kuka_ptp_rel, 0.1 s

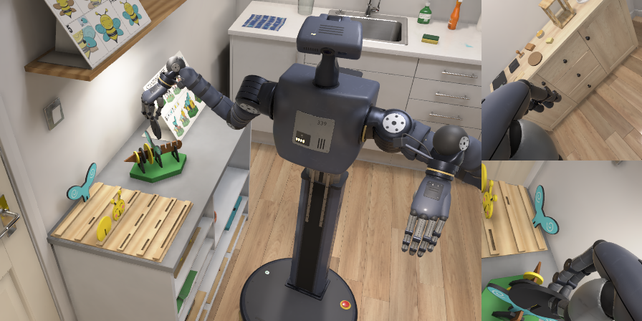R joints -37 25 102 109 64 -98 -27, 55 -666 264, 1 -4 -100, 82 -56 3, 2, tips 15 37 124, 24 53 125, 6 54 125, -10 42 56, -22 42 51. L joints 56 79 -17 125 83 -98 38, 422 358 457, 0 0 -100, -100 0 0, 96, tips 15 12 123, 21 -106 124, 4 -106 125, -13 -107 122, -28 -104 102. Torso joints 790. Base. Camera 1286 347 1223, -71 -36 -60, -46 89 2

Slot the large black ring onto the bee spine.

R: PTP_REL {A1 0.55, A2 -1.18, A3 -0.56, A4 -0.52, A5 -0.11, A6 1.02, A7 -2.17}
R: GRIP(0.0)
L: PTP_REL {A1 -0.01, A2 -0.03, A3 -0.03, A4 -0.08, A5 -0.04, A6 0.02, A7 -0.06}
